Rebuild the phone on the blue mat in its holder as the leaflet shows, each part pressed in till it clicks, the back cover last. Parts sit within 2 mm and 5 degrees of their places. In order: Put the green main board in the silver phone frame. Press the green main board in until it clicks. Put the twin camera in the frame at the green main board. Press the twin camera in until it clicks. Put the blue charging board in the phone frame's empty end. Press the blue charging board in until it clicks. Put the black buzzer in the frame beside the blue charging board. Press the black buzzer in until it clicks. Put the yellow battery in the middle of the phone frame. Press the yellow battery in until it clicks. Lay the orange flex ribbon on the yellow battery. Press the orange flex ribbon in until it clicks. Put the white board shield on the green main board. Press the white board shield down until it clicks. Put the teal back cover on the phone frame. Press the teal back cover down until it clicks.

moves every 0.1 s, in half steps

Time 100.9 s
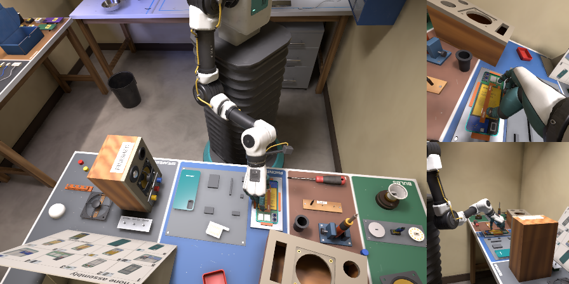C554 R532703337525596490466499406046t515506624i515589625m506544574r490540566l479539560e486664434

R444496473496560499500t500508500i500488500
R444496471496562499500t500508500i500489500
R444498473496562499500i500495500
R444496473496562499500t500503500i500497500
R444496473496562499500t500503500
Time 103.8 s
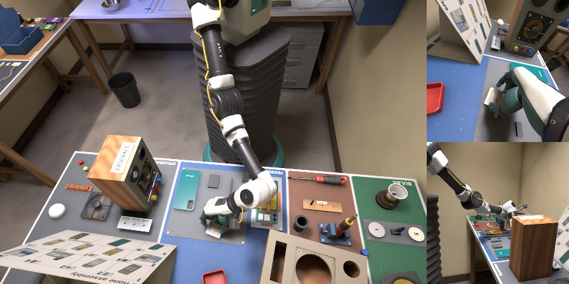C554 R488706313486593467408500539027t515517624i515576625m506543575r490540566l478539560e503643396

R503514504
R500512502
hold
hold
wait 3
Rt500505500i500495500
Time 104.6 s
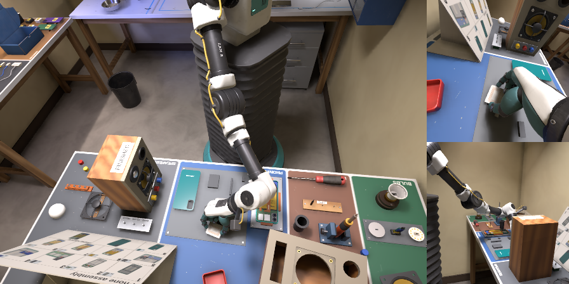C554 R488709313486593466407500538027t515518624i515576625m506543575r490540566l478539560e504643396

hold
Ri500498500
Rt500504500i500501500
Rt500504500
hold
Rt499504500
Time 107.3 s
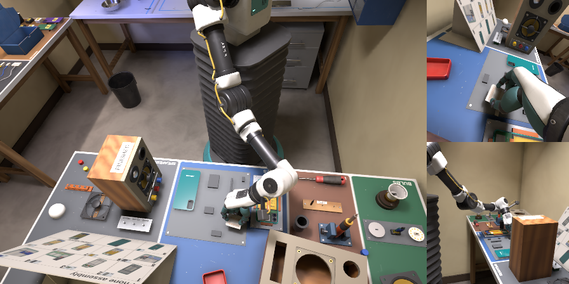C554 R508703318491595469404500527017t515527624i515573625m506543569r490541561l479540555e510646400

R606496528508482499500
R600496527508482499500
R590498525508484499500
R564504517506490497500
R539512511502494498500
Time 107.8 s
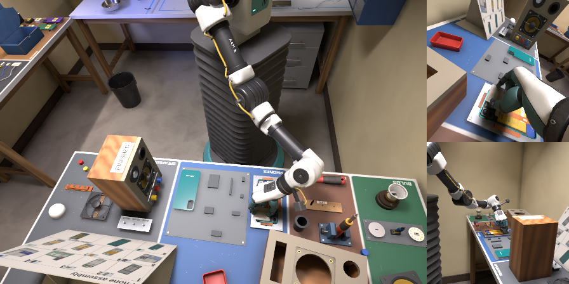C554 R530704323496597474401500515017t515527624i515573625m506543569r490541561l479540555e523643403

R513510506
hold
R500496502500500500500
hold
hold
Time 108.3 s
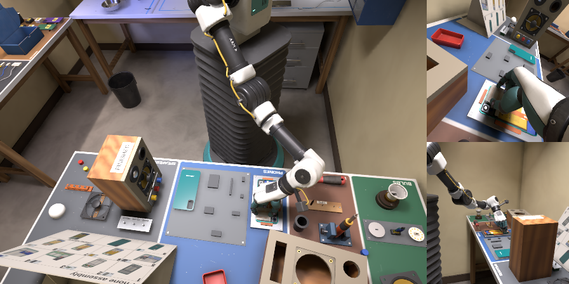C554 R531705323496597474401500514017t515526624i515573625m506543569r490541561l479540555e525642403

hold
R502500502500498500500
R504502501
R504504501500498500500
R502504502
R500502502
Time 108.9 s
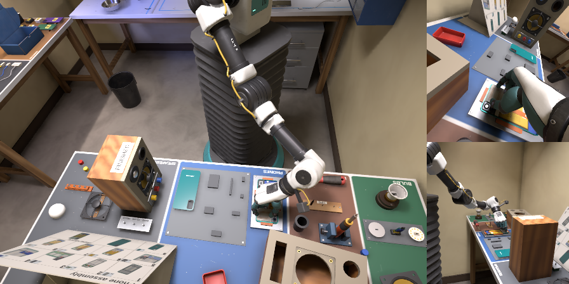C554 R531707323497597475401500513017t515526624i515573625m506543569r490541561l479540555e526642403

hold
hold
Rm500500499l500501499
Rt500499500i501498500m500500501r500500501l500500501
Rt500492500i500503500m500500504r500500502
Rt500487500i500507500m500500506r500499505l500500503
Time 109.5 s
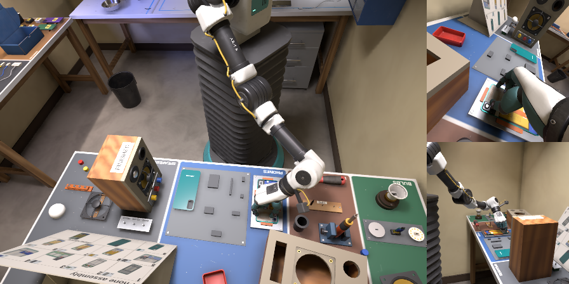C554 R531707323497597475401500513021t515523624i515575625m506543571r490541562l478540556e526641403

Rt500488500i500508500l500500502
Rt500489500r500500502l500500502
R503498504t499490500i500501500r500500501
Rt499489500
Rt498490500l501500501
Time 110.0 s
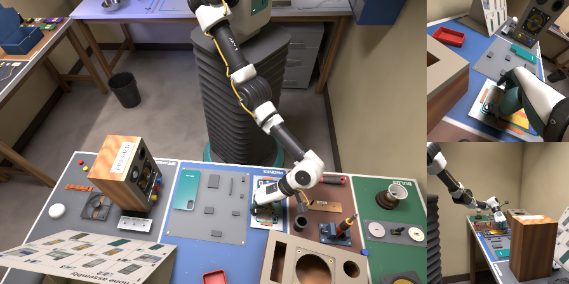C554 R531707323497597474401500513033t517514624i515580625m506543574r490540566l478540559e526641403

Rt497490500
R501496504t498496500
R498486502t500503500
R497480505t500505500
R491480506501502504500t500505500
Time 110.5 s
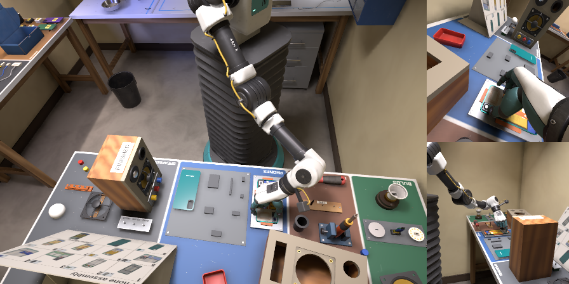C554 R531705323497597474401500513036t515511624i515580625m506543574r490540566l479540559e525642403

R485486509501504508500
R481490509500504512500
R477494510500504514500
R479500510502504512500
R481502509502504510500
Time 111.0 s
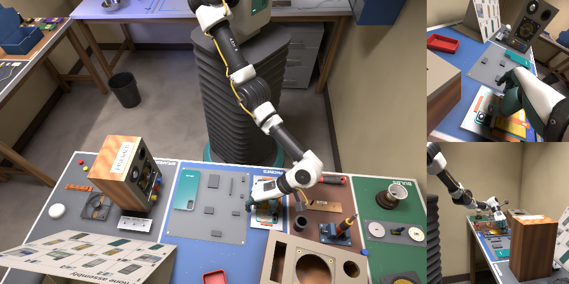C554 R526704325487596476402490516034t515513624i515580625m506543574r490540566l479540559e525642403

Rl500499500
hold
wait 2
R498506502
R498516502
R500522502
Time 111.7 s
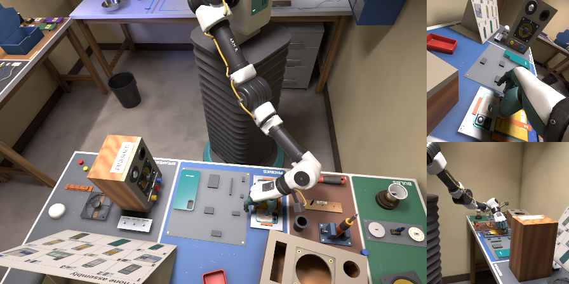C554 R525706325485596476402489517033t514514624i515580625m506543574r490540566l479539559e525641403

R499528504
R497534505t501498501
R495538505t501496502
R493538507t502494502
Rt503491502
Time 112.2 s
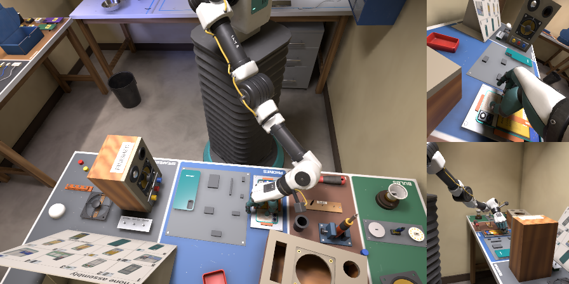C554 R527707325488596474402492517026t513520623i515580625m506543574r490540566l479539559e527639401

R487538508t503488502
Rt503486503
Rt504485503
Rt504483503
R486532511t505470500i500510500
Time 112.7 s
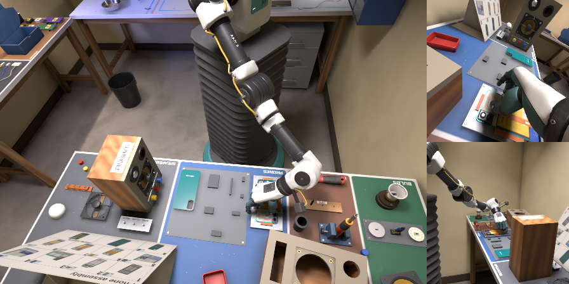C554 R527707325488596475402492517026t513521623i515580625m506543574r490540566l479539559e527638400

R488522510t506467499
R490508510t506465498
R495492507t505467496
R497482507t503472495
R495472507t499489497
